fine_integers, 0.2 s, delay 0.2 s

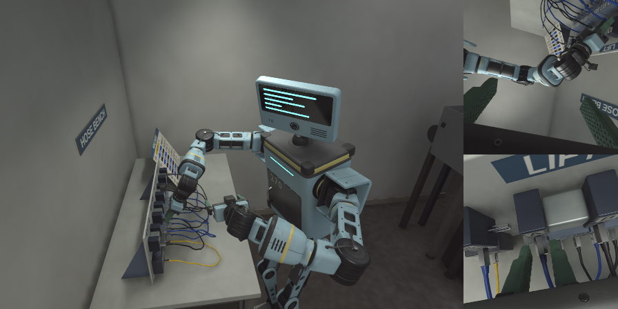R 592 -183 197, 49 -14 -86, -30 -95 -2, 24. L 436 106 451, -15 -93 -33, 99 -15 0, 110. Base. Camera 761 833 1085, -39 -78 -49, -90 44 1
59239,-18294,19737,29364,-4585,7987,2450,43645,10624,45090,15831,13528,-11250,10956,0,0,0

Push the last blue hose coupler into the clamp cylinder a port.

56712,-19332,22790,29173,-5217,7911,2450,43647,10616,45102,15846,13544,-11232,10956,21,-4,0
